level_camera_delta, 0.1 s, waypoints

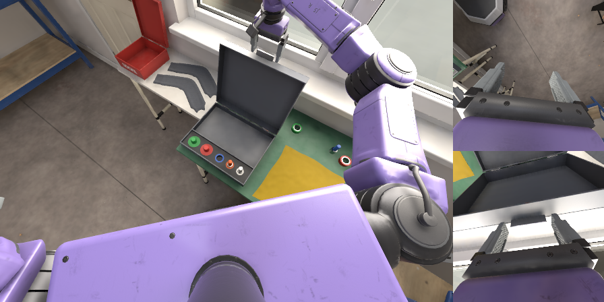R 144 423 581, 9 99 12, -82 0 57, 90. L -588 414 42, 0 100 0, -98 0 -20, 94. Base. Head -11 66. Camera 761, 0 91 41, 100 0 0

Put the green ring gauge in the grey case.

R500466500500500500500 L500501499 B500500500 E501499
